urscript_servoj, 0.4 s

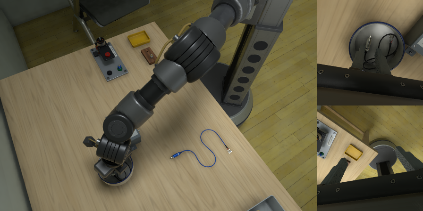R joints 133 -17 -129 74 -47 53 -172, 523 72 250, 0 0 -100, 0 -100 0, 110. L joints -43 113 -14 62 -26 38 66, 378 809 45, 17 2 -99, -50 -86 -10, 24. Torso joints 664. Camera 186 1012 871, 10 -49 -87, -98 -20 0
servoj([2.3225, -0.2995, -2.2436, 1.2983, -0.8222, 0.9170, -3.0048]) # right
rq_move(0) # right
servoj([-0.7562, 1.9642, -0.2468, 1.0837, -0.4589, 0.6652, 1.1461]) # left
rq_move(200) # left
set_torso([0.664])

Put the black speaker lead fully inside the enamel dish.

servoj([2.3205, -0.3007, -2.2440, 1.2976, -0.8219, 0.9151, -3.0043]) # right
servoj([-0.5154, 2.0576, -0.4324, 1.1330, -0.5209, 0.7512, 1.1347]) # left
set_torso([0.665])
